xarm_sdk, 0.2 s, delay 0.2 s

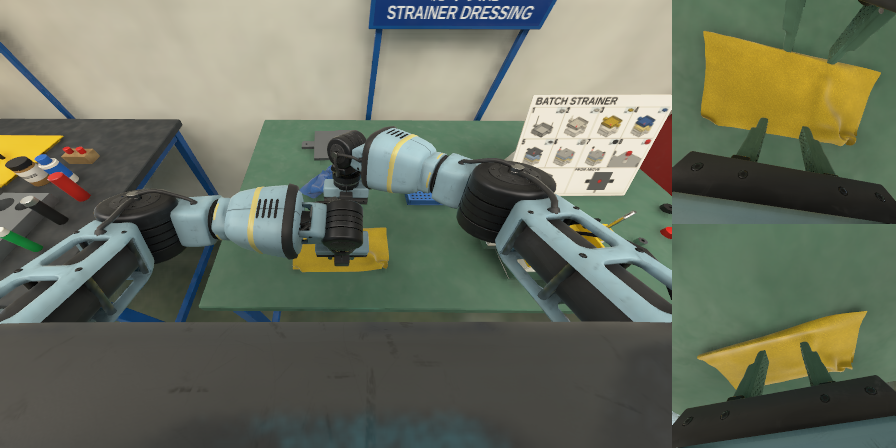R 529 -25 57, -25 1 -97, -3 -100 0, 45. L 419 -13 56, 24 -1 -97, -1 -100 0, 45. Base. Head 0 54. Camera 149 0 572, 58 0 -81, 0 -100 0
right.set_servo_cartesian([528.7, -25.3, 56.8, 179.9, 14.2, -1.9])
right.set_gripper_position(348)
left.set_servo_cartesian([419.5, -13.4, 55.7, 179.8, -13.9, -0.6])
left.set_gripper_position(345)
base.move(0.0, 0.0, 0.0)
head.move(-0.1, 54.5)

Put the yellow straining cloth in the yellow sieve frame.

right.set_servo_cartesian([521.4, -12.7, 29.7, 179.9, 14.2, -0.4])
left.set_servo_cartesian([425.8, -13.3, 29.6, 179.8, -14.4, 0.4])
base.move(-0.2, 0.0, 0.0)
head.move(-0.2, 54.4)
